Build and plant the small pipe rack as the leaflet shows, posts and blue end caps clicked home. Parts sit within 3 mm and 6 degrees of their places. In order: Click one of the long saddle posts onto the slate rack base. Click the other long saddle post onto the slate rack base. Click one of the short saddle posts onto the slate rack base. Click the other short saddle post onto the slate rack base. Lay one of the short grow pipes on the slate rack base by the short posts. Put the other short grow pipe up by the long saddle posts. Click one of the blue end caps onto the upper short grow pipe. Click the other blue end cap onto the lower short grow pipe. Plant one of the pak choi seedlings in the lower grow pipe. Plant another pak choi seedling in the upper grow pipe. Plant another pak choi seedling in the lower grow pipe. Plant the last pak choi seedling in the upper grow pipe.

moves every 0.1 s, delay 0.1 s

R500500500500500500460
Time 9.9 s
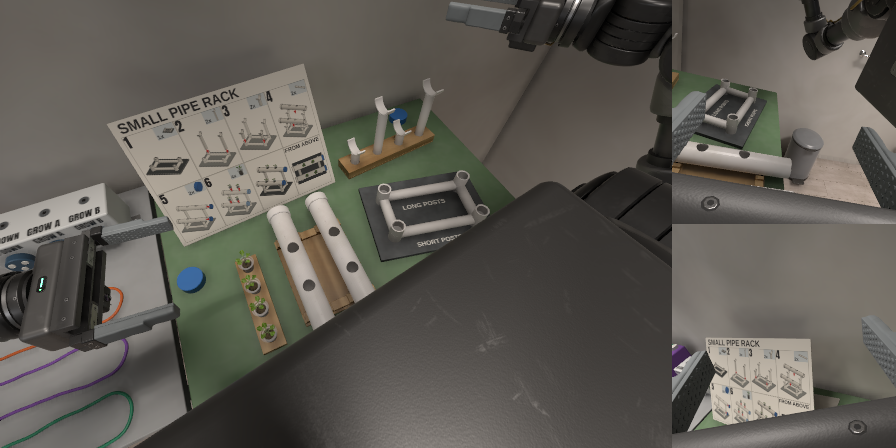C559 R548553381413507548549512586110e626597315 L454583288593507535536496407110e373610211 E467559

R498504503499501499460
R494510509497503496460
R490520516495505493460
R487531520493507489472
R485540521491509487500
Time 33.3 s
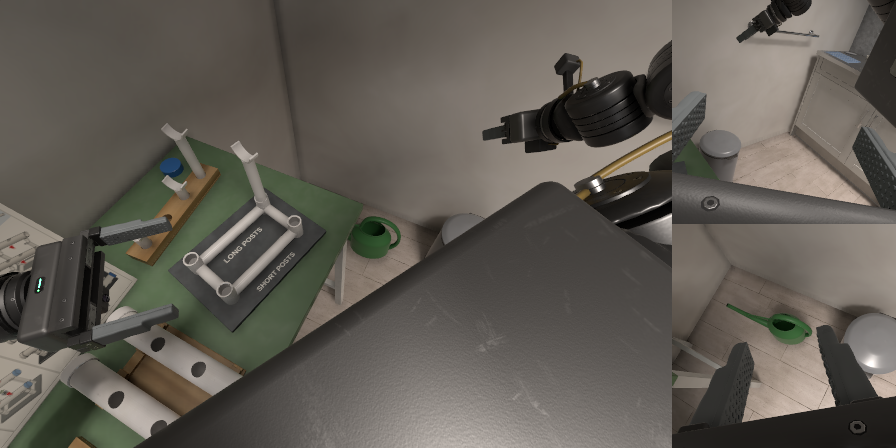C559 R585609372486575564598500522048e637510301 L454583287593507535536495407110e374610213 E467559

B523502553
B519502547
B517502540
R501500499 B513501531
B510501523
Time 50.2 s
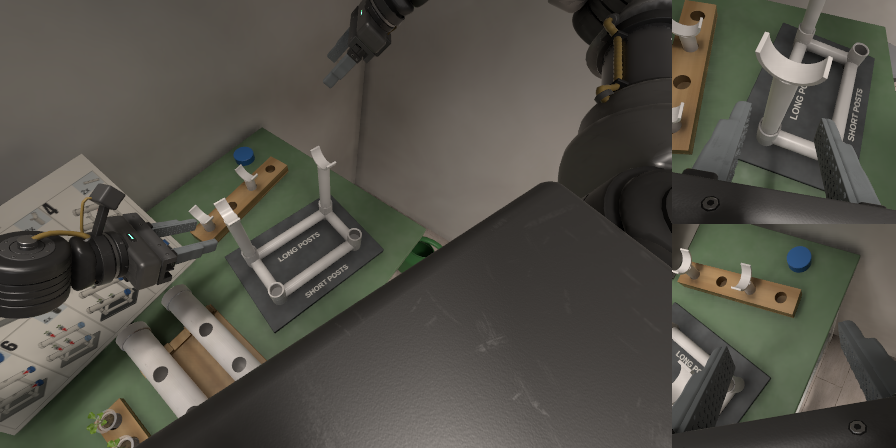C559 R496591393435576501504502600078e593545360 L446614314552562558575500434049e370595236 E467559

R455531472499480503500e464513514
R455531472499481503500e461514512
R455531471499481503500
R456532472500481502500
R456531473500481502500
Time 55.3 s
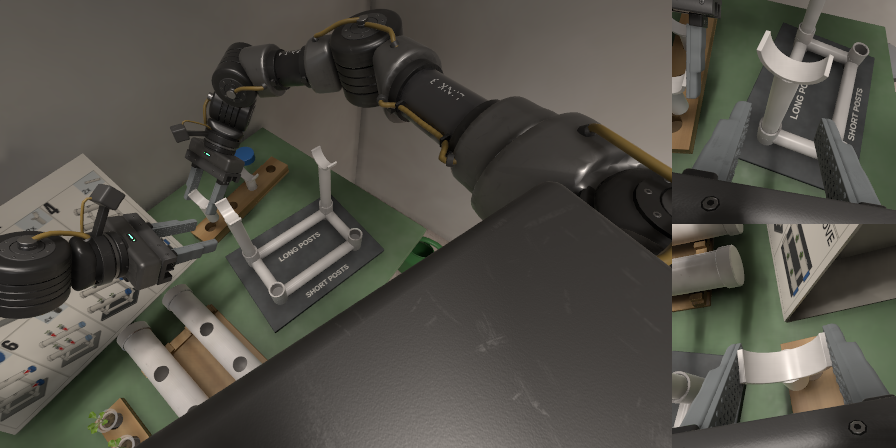C559 R431633343457568441419500558057e515563359 L446614314552562558575500434049e370595236 E467559

R556490497499506500500
R555492487499506500500
R551493475500506500500
R546494466499506500500
R541496459499505500500
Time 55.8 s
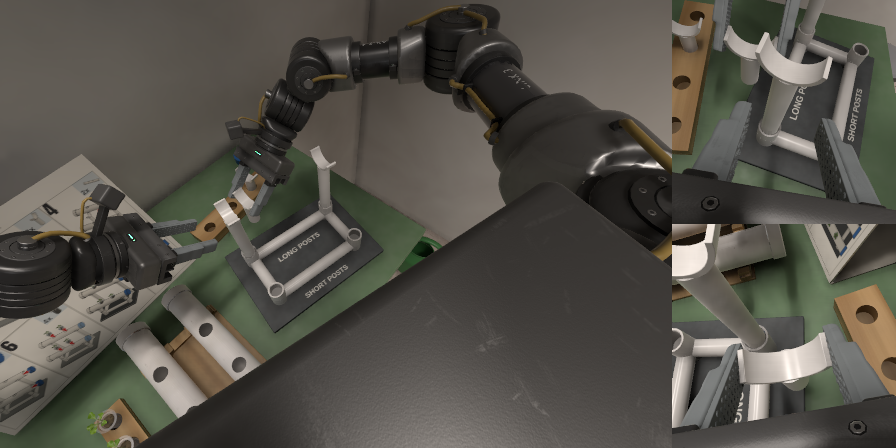C559 R456629338451568446425500567057e548564367 L446614314552562558575500434049e370596236 E467559

R537497455499505500500
R532497451500505500500
R528497450500506500500
R518496452499505500500
R506496457499505500500
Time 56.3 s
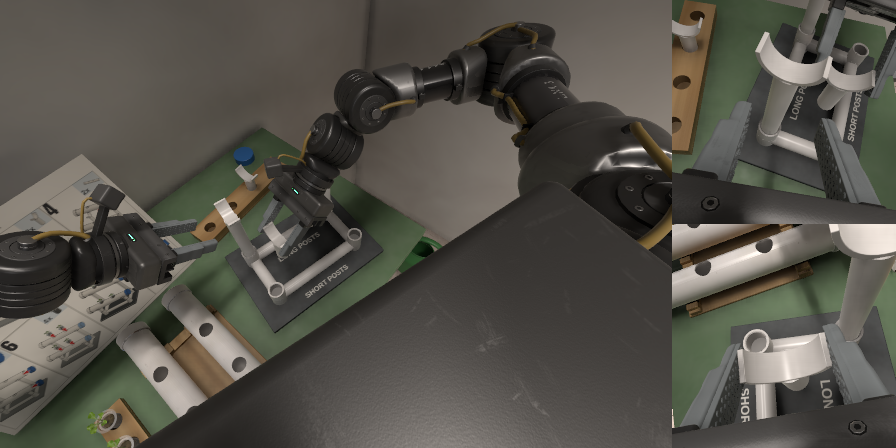C559 R473627315446568451433499574057e569569365 L446614314552562558575500434049e370596236 E467559

R493500464500504500500
R485506472500503500500
R486513483500502500500
R492517491
R498513497
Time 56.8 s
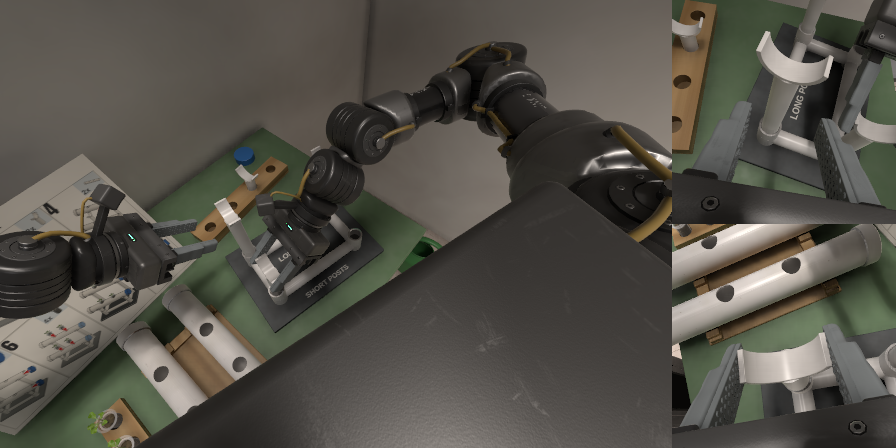C559 R470630301443568454437500578057e564576365 L446614314552562558575500434049e370595236 E467559

hold
hold
hold
hold
R499505500
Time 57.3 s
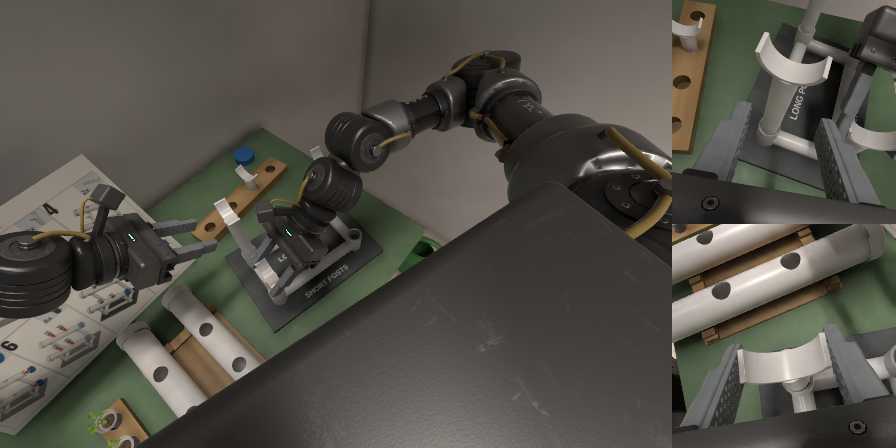C559 R469632301443568454437500578057e563579364 L446614314552562558575500434049e370595236 E467559

R499510500
R500513499
R500513500
R500512500500501500500
R500509500
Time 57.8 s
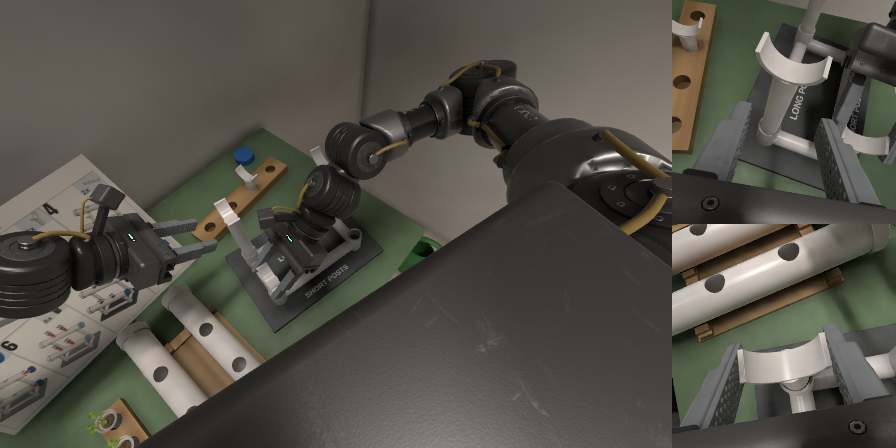C559 R469637301443568454437500578057e563582363 L446614314552562558575500434049e370596236 E467559

hold
R500502500
hold
R500500500
hold
R500503500
R500508500
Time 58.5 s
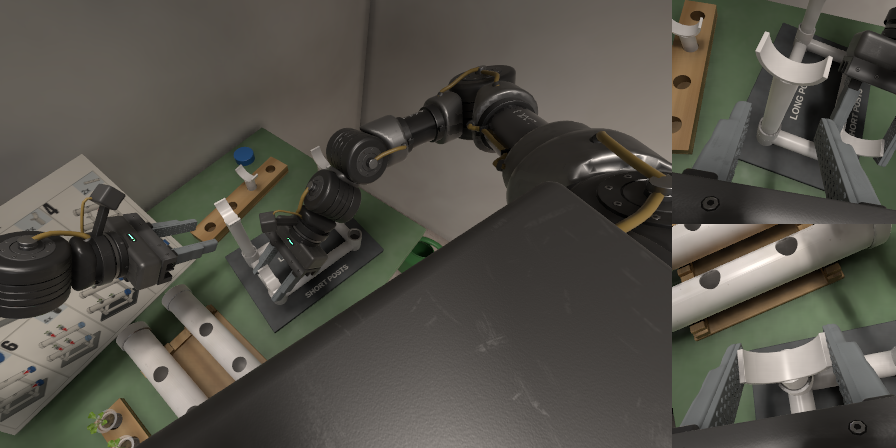C559 R469639301442568454438500578057e563584362 L446614314552562558575500434049e370596236 E467559

R500512500
R501517500
R500520500500500499500
L498501502500500500500
hold
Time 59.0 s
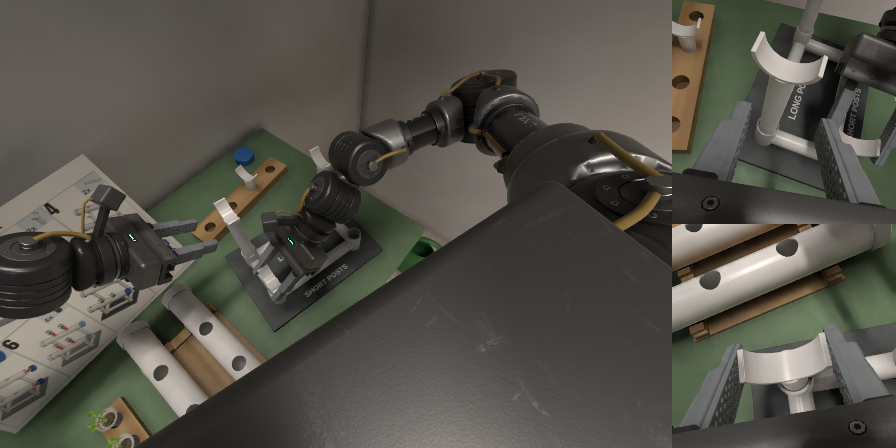C558 R468640302441566454438499578057e564585362 L446614315552562559575500434049e369596237 E467559

hold
R498501502500500500500 L498501502
hold
R498501502
hold
hold
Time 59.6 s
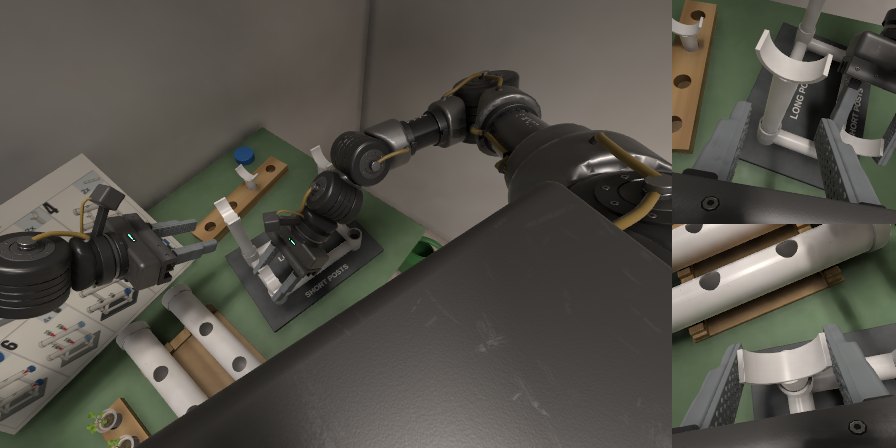C559 R469640301441566454438499578057e565585361 L446614314552562559575500434049e370595236 E467559

hold
R499499502
R499498502
L500501501
hold
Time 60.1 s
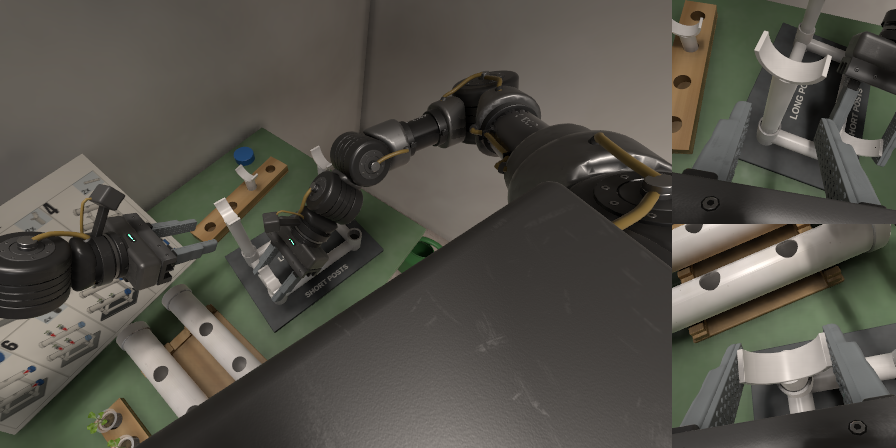C559 R469640301441566454438499578057e565585361 L446614314552562559575500434049e370596236 E467559

hold
hold
R499497502500500500521
hold
R499498501
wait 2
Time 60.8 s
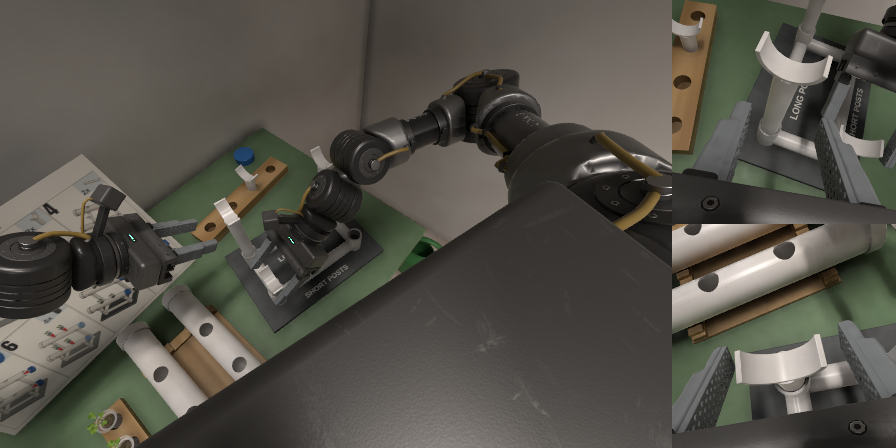C559 R469639301440566454438499578078e565585361 L446614314552562559575500434049e370596236 E467559

hold
R506492505 L494506506500499500530
R513485510 L488512514
R518478516 L482517527500498500500
R518476517 L480517539499497500500
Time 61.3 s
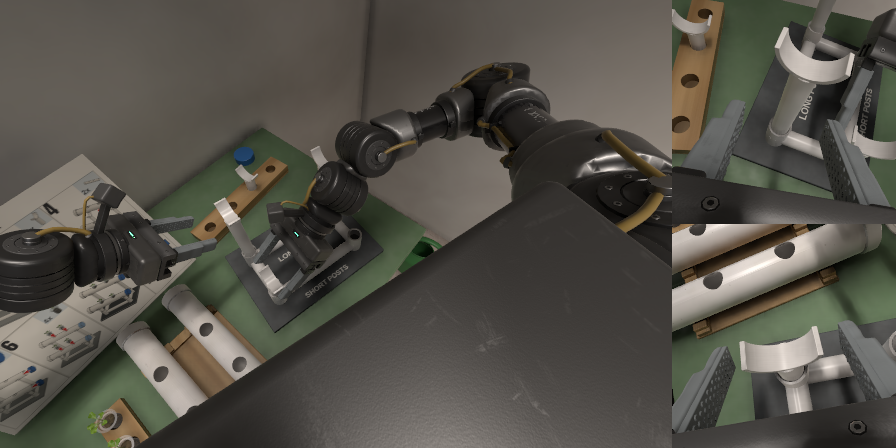C559 R472636304441566454438499578078e568582362 L443617318551562559575500434064e370597235 E467559

R517471524500501499500 L480515549499496501500
R515467529500503499500 L482511554500496501500
R514463534500504499500 L488509557500496501500
R513461535500504499500e526464500 L493510557500496501500
R513459536500504499500 L501515555500496501500
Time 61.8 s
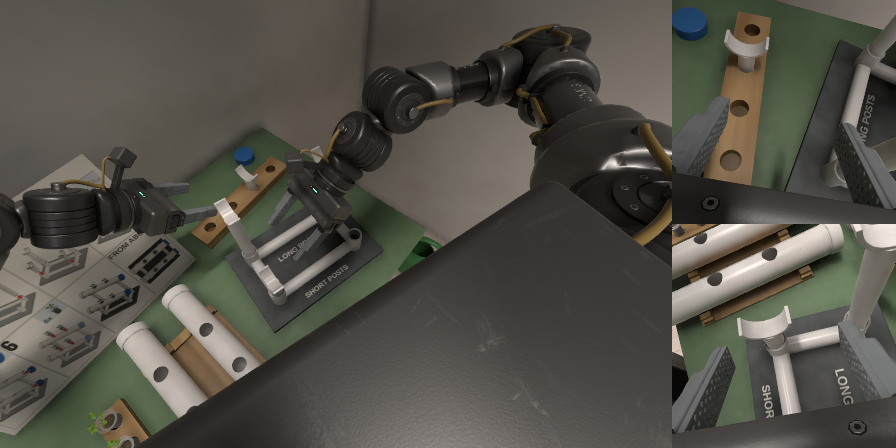C559 R480619317439566456441499581078e580569363 L435624343548563561579500439079e376597245 E467559

R512459537500504500500 L507522552500496501500
R512459537500504499500 L513527547500496501500
R512458538500505499500 L516528541500496501500
R512457539500505499500 L516524530
R511458539500505499500 L512518519500498501500
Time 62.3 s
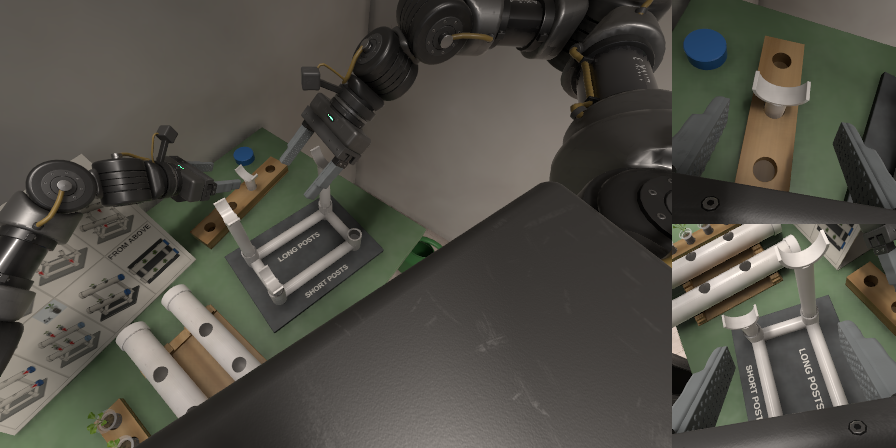C559 R486599336437567461448500585078e591554361 L439636366544564563582500443079e389597262 E467559

R510458538500505499500 L507509510500498500500
R510460536500505499500
R508467529500504499500 L500500500
R506477521
R503488511500501500500
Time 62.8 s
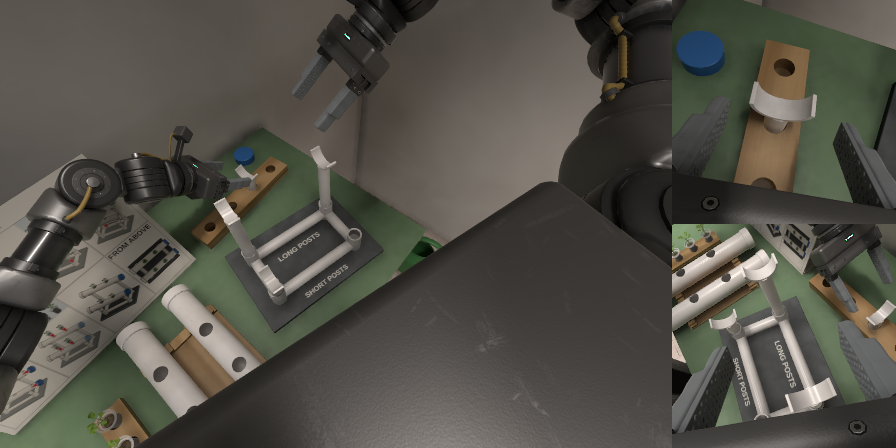C559 R491580353435568466454501589078e596544359 L441639370542565564583500445079e395598266 E467559

hold
L500500500
hold
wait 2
L504506506
L508512512
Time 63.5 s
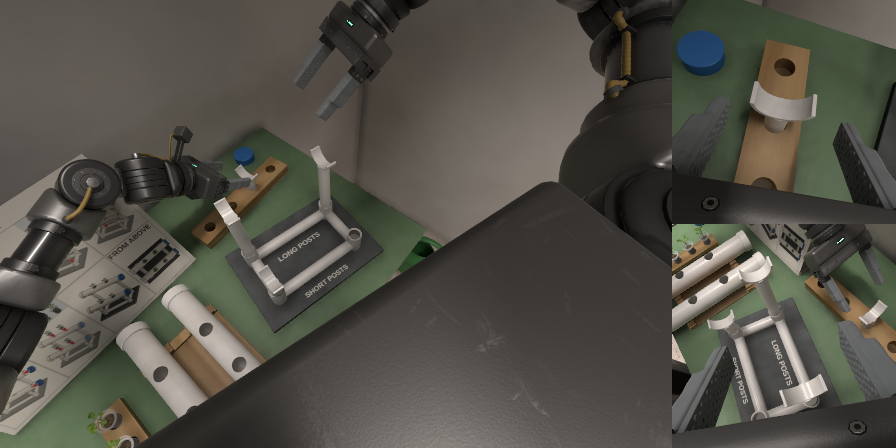C559 R491578355435568466455501589078e596543359 L441639370542565564583500445079e395598266 E467559

L512518517
L513519519
L511517516
L508512512
hold
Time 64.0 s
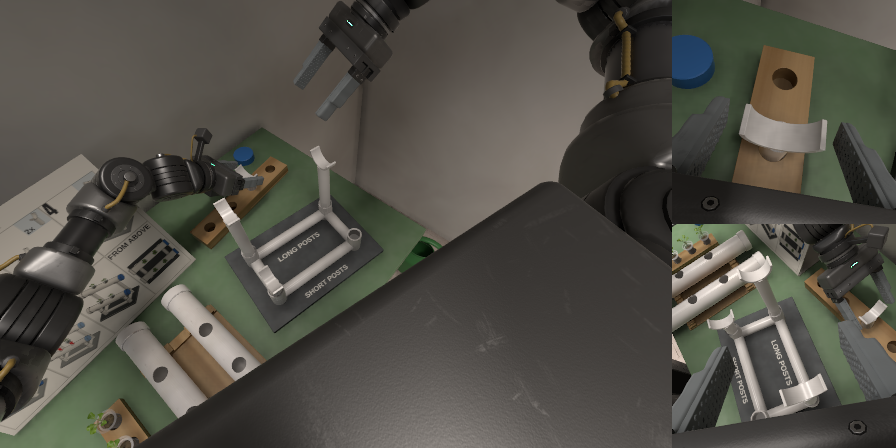C559 R491578355435568466455501589078e595543359 L447648378542565563583500445079e403597273 E467559

L501502502
hold
L500500500500500501460
L500500499500500501460
L500500499500500500460
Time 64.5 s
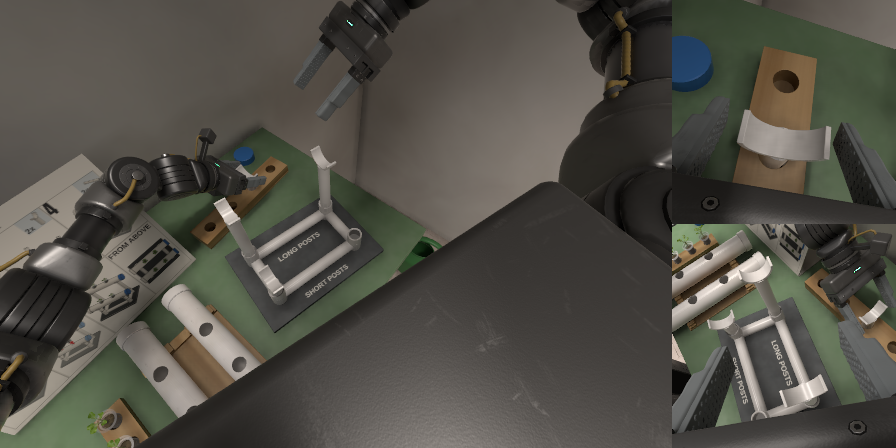C559 R491578355435568466455501589078e596543359 L447649379542565563583500445079e406597274 E467559

L500500499500500500460
L500499500500500500460
L500499500500500500490
L500500500500500500490
L500500500500500500490
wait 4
L500489500
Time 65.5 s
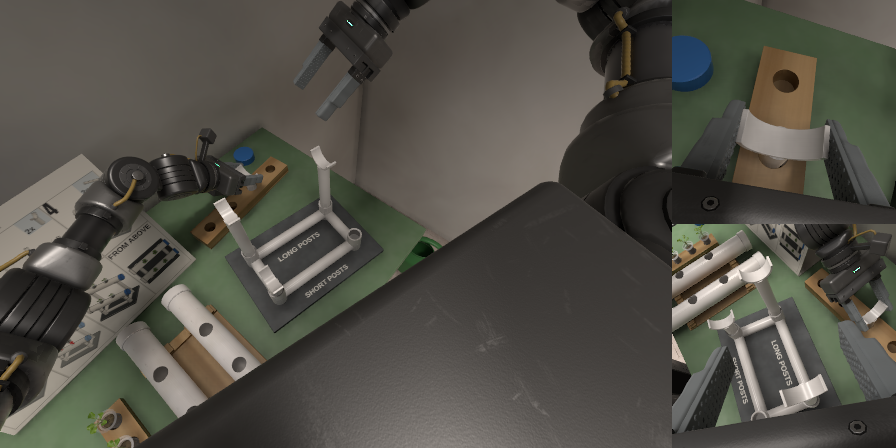C559 R491578355435568466455501589078e596543359 L447649379542565563583500445057e406597274 E467559

L500478500
L500468499
L499464496
L498459490500501500500
L496456483500503500500e481490493
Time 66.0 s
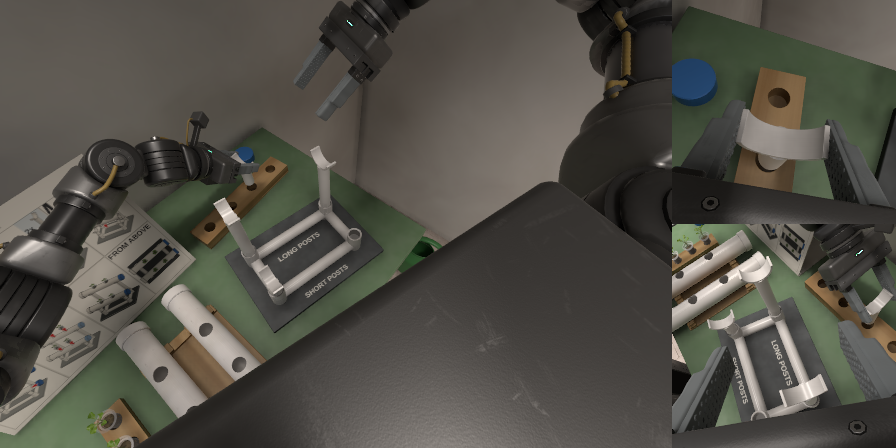C559 R491578355435568466455501589078e596543359 L447636378542565564583501445057e402593274 E467559

L495453475500504500500
L497452469500505499500
L508456464500506500500
L522463463500507500500
L538475465499507500500
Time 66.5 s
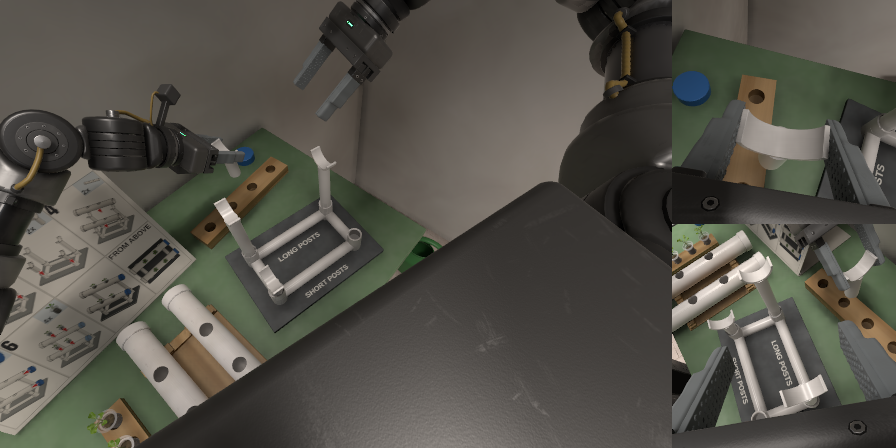C559 R491578355435568466455501589078e596543359 L448614364546565561579501439057e392588270 E467559

L549486468499506500500
L556495471499506500500
L558500473500506500500
L558504475500506500500e527512511
L558507476500506500500
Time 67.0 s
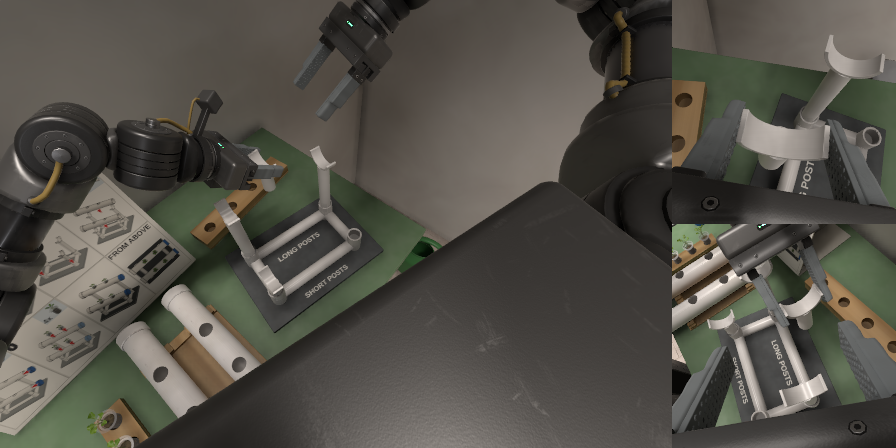C559 R491578355435568466455501589078e596543359 L473609350552565556573501431057e395589273 E467559

L558511479499505499500
L557517481499505499500
L554523484500505500500
L551529487500505500500
L545532490500505500500
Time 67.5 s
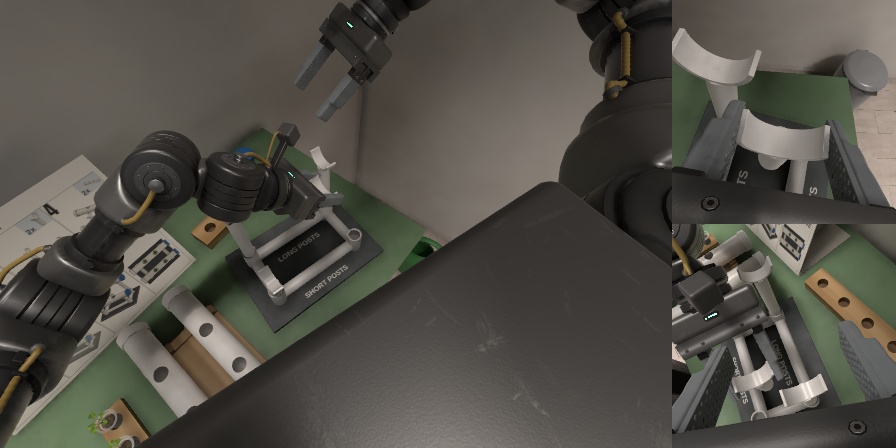C559 R491578355435568466455501589078e596543359 L501617341557565551566500425057e411596278 E467559

L538534491500504500500
L526531494
L514526497
L504515499
hold
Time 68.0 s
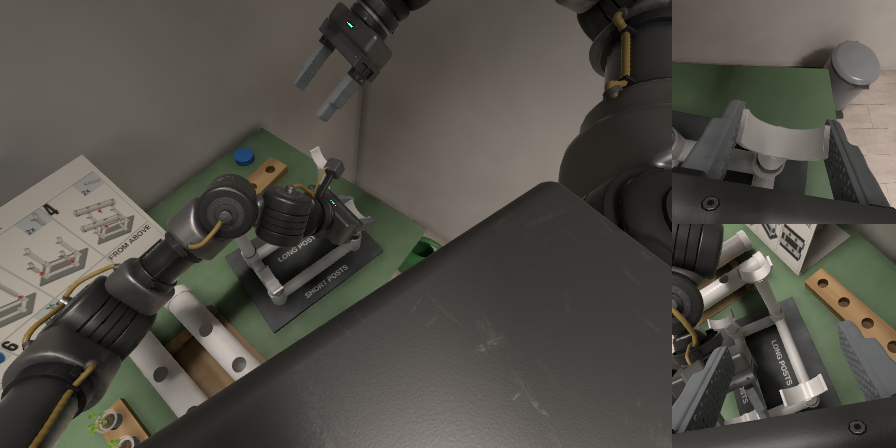C559 R491578355435568466455501589078e595543359 L515632338559565548563500422057e423606275 E467559

hold
L499500500500501500500
hold
hold
hold
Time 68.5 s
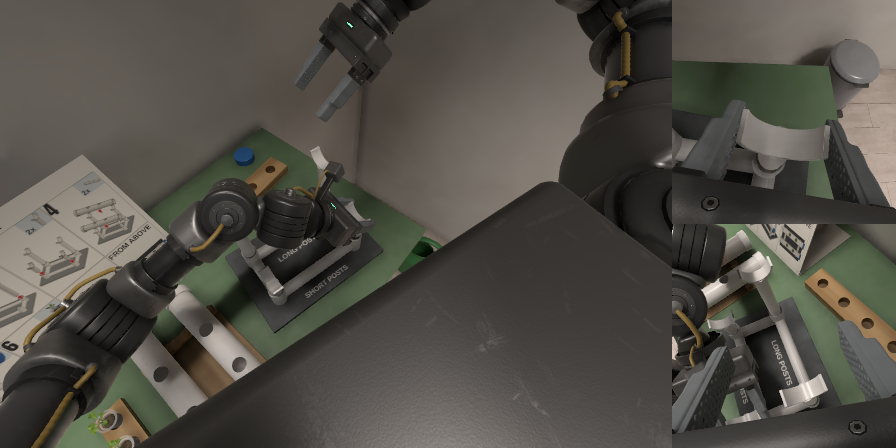C559 R491578355435568466455501589078e596543359 L515633338559565547562500422057e423607274 E467559

L499504499
L499509499
L499513499e501511491
L500512499e502511492
L500511499e501509493
L500509500e500505496
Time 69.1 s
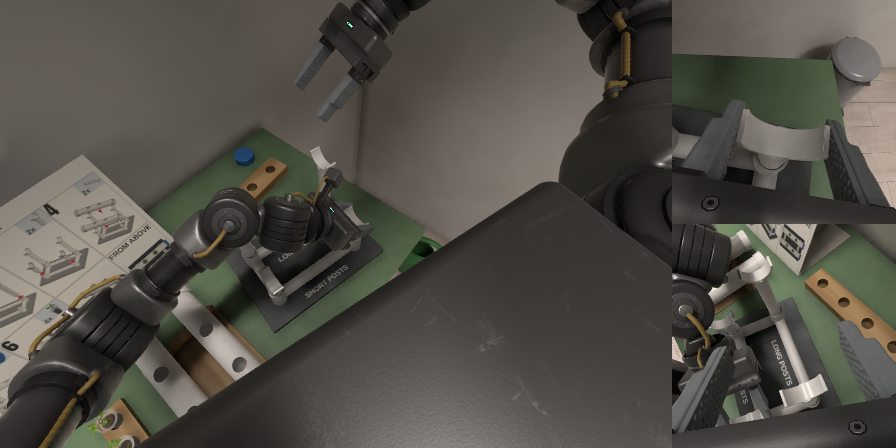C559 R491578355435568466455501589078e596543359 L515637338559565547562500422057e423610272 E467559

Le499503497
hold
hold
L500505499
L500510500
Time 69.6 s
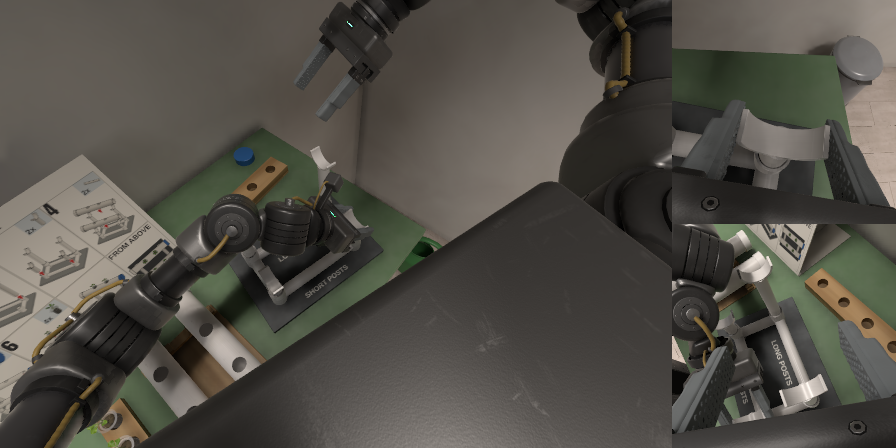C559 R491578355435568466455501589078e596543359 L515639338559565547562500422057e423612271 E467559

L500514500
L500518500
L500519500
hold
L500518500498500501500
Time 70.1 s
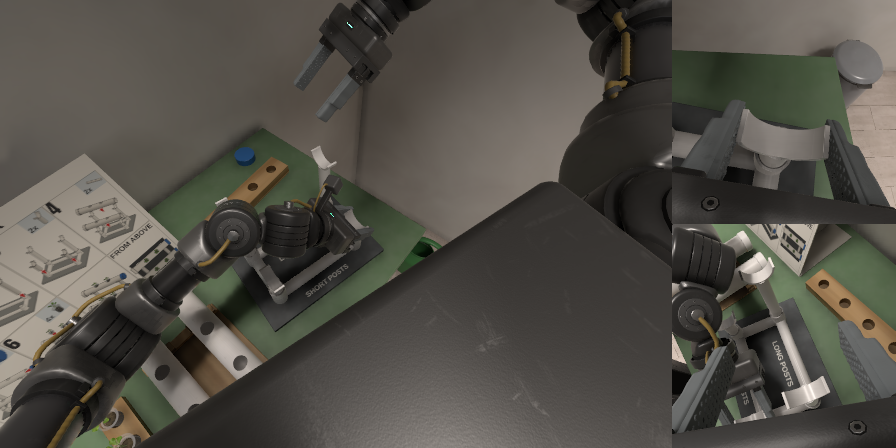C558 R491578355435568466455501589078e596543360 L515640339560563549562501422057e423613271 E467559

hold
hold
L499513500
L499508500
L499502500
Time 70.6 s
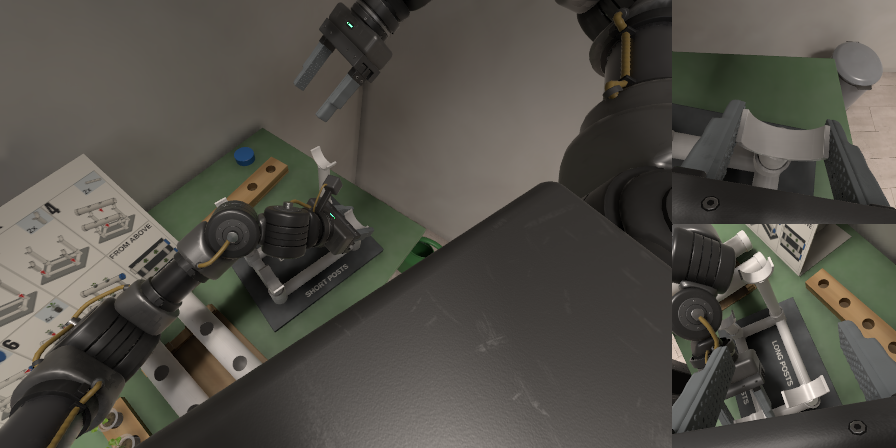C559 R491578355435568466455501589078e596543360 L515640338560563549562501422057e423613270 E467559

L499498499
L500497499
L500496499
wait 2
L500496500499500500521
hold
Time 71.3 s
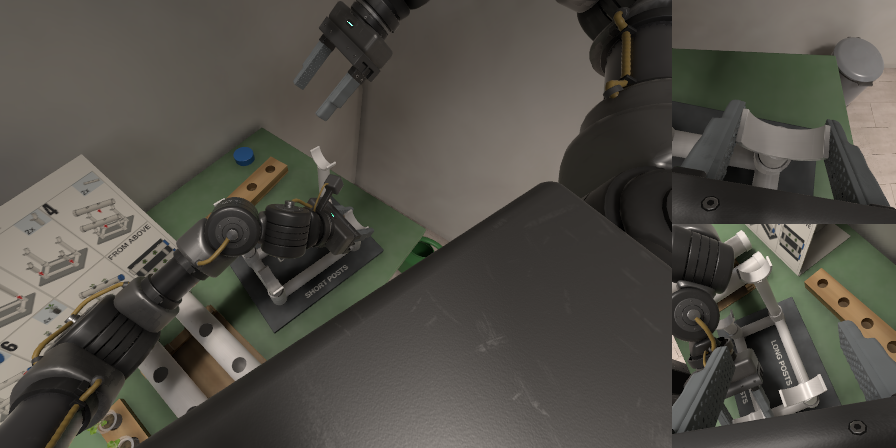C559 R491578355435568466455501589078e596543359 L515640337559565548562501422057e423612270 E467559

hold
L500496499
hold
hold
hold
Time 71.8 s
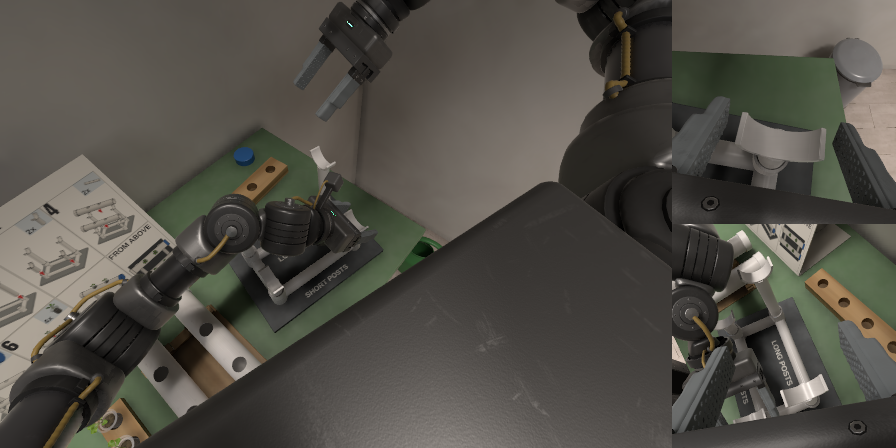C559 R491578355435568466455501589078e596543359 L515639338559565548563500422078e423611271 E467559

hold
hold
hold
hold
L493493494
L486485488
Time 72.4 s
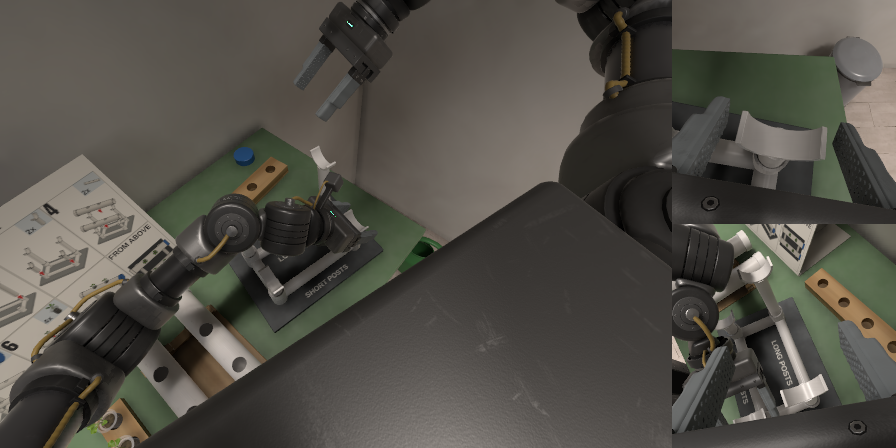C559 R491578355435568466455501589078e596543359 L515639337559565547562500422078e423611271 E467559

L478476482500501500500
L475470476500503500496
L474464470500509501500
L477462466500515502500
L478464464499519503500e463458511
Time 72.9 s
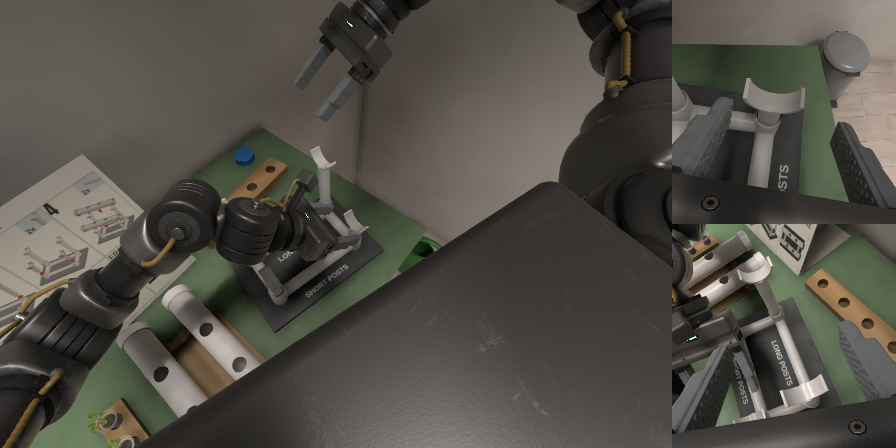C559 R491578355435568466455501589078e596543359 L504625326562565543556501417074e412606271 E467559

L478470464499521503500e459451509
L474477463498522503500e458453502
L469483463498522503500e460466492
L464488463499522502500
L462493463499522502500e463477481
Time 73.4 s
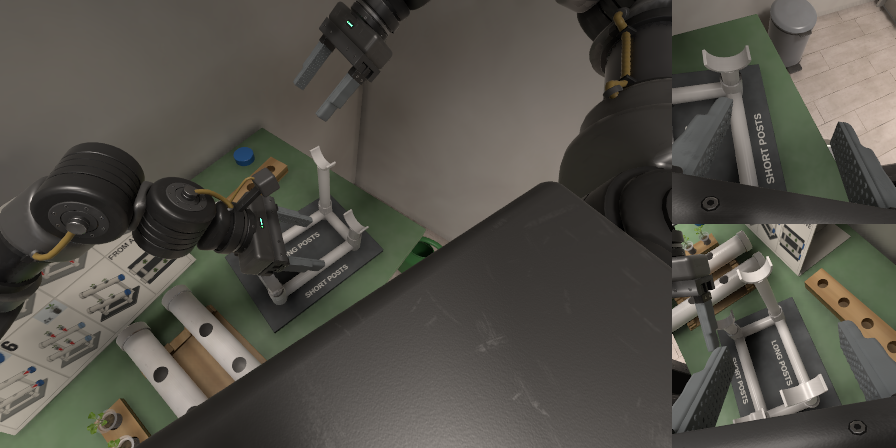C559 R491578355435568466455501589078e596543359 L492613308570569519525502403074e393586272 E467559

L460499464499522502500e464473480
L459503465499522503500e468478479
L460508467499522502500e474482480
L463514470498522502500e478483482
L465521473498522502500e484484487
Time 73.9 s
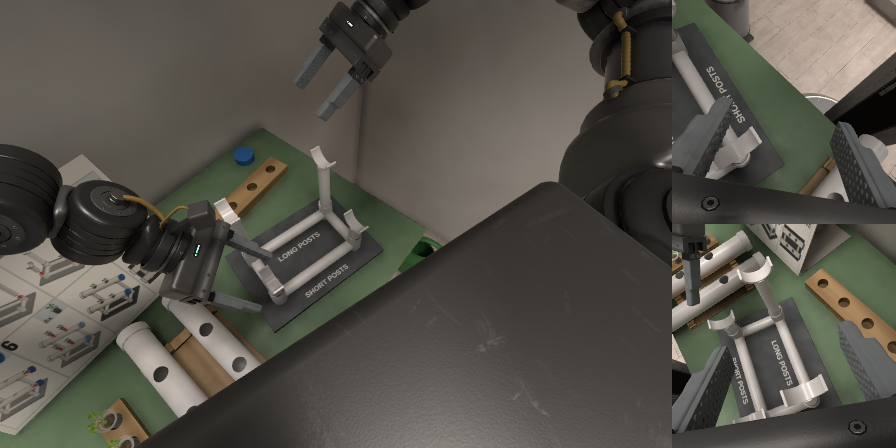C559 R491578355435568466455501589078e596543359 L473614291569572493489501401074e377576262 E467559

L467526475499521503500e489484493
L470530478499521503500e494485498
L471534480499521503500e499485504
L473537483499521503500e504489508
L476538485500519503500e507489512
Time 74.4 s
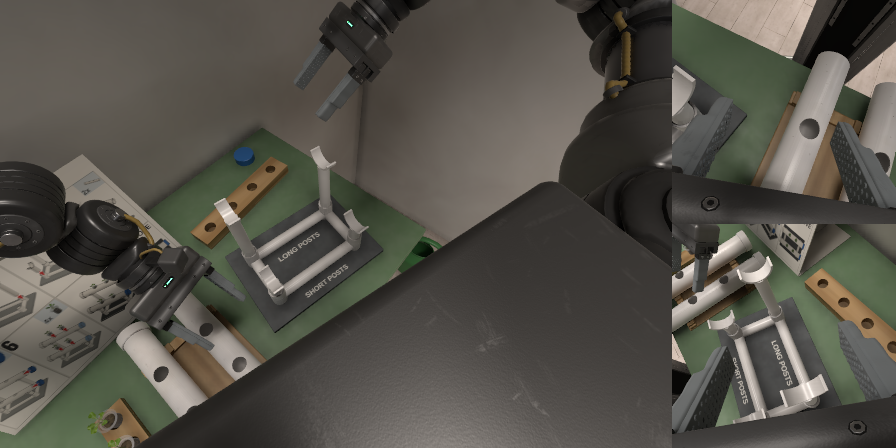C559 R491578355435568466455501589078e596543359 L457628280559574468454498411074e372569259 E467559

L482532488500516502500e508490512
L487523493500511502500e508493511
L493513496500506501500
hold
hold
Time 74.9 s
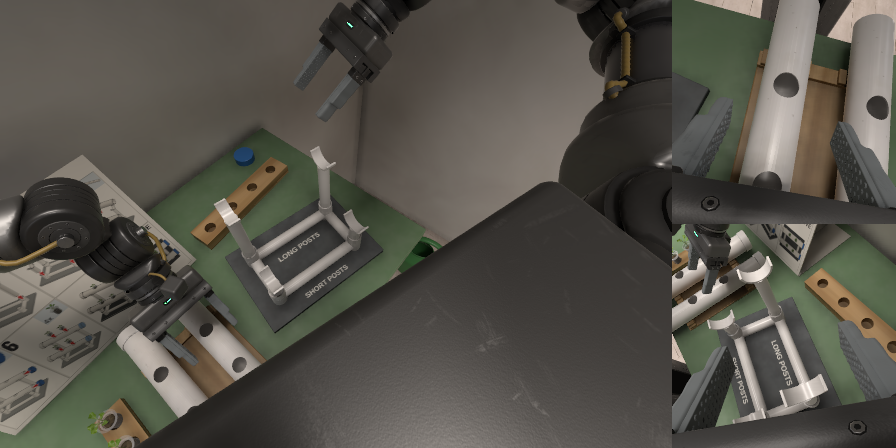C559 R491578355435568466455501589078e596543359 L450641275549576457437496422074e375566264 E467559

hold
hold
L501507500
L502516499
L503525497499500500500
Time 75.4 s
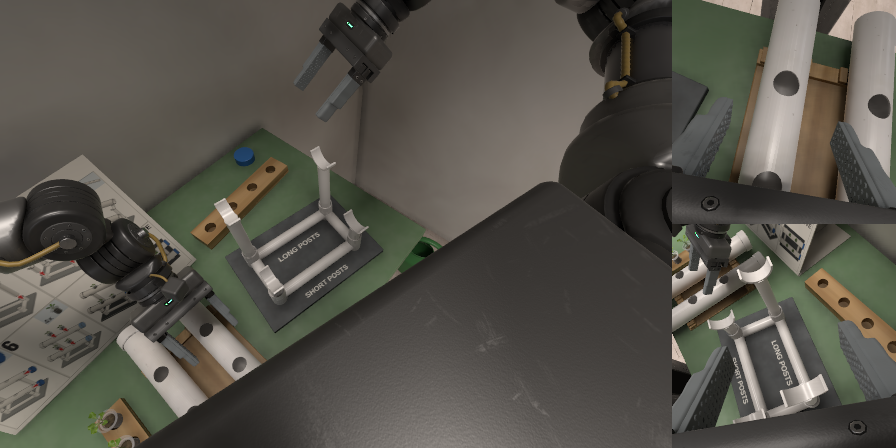C559 R491578355435568466455501589078e596543359 L450642275549576457437496422074e375566264 E467559

L503529496
L502529496
L502525497
L502520498
L502515498
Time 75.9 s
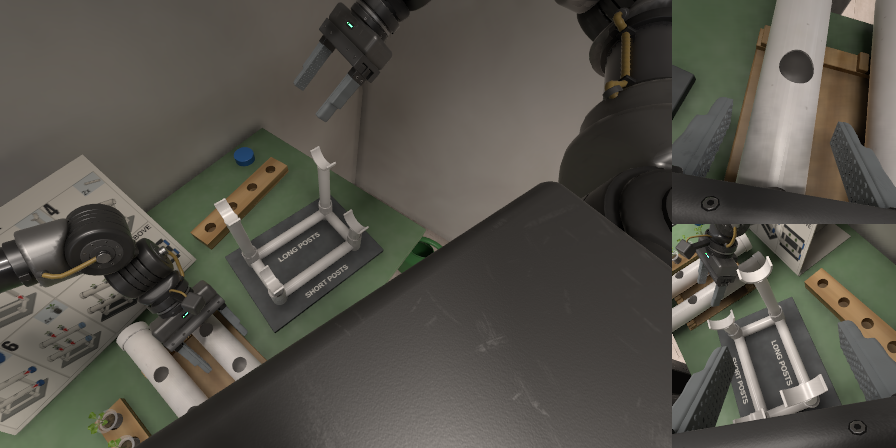C559 R491578355435568466455501589078e596543359 L451655274549575456437496422074e378575264 E467559

hold
hold
L499500500
L499500500500500500460
L500500500500500500460
L500500500500500500460
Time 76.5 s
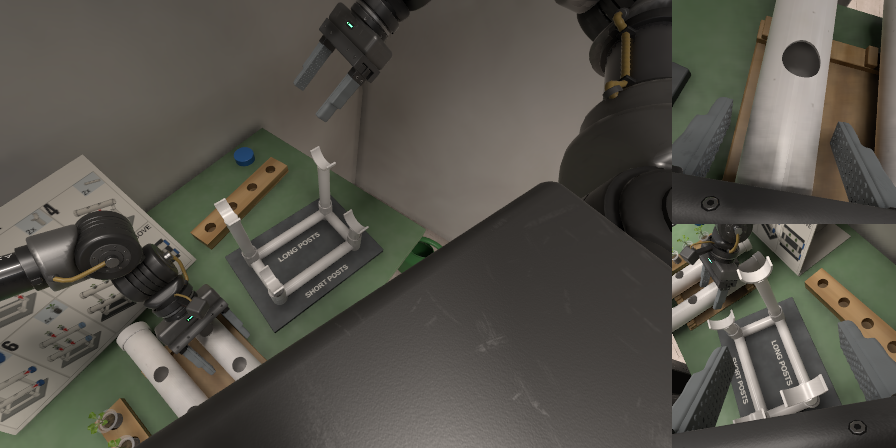C559 R491578355435568466455501589078e596543359 L451658274549575456437496422074e379577264 E467559

L500500500500500500460
L500500500500500500460
L500500499500500500490
L500500499500500500490
L500500499500500500490
L500500500
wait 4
L500490500
L500478500
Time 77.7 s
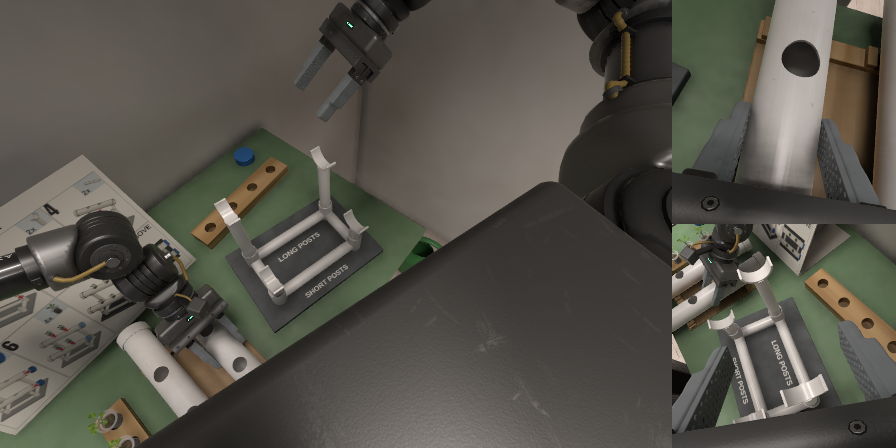C559 R491578355435568466455501589078e596543359 L452658274549575456437496422049e379577264 E467559

L501467501500499500500
L502461503500497500500
L504456506500492500500
L507453510500487500500
L510457513500483500500
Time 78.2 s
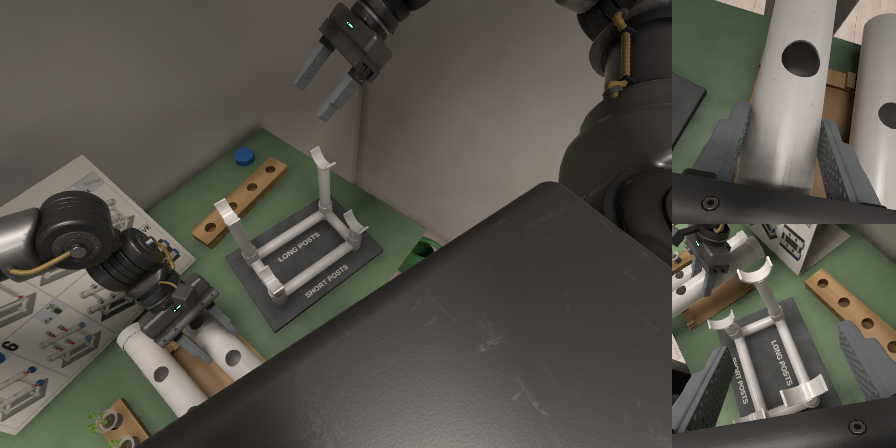C559 R491578355435568466455501589078e596543359 L452643275551575459441496419049e375569263 E467559

L513463516500481500500
L517471519500480500500
L521476521500479500500
L524480523500479499500
L526483524500479499500
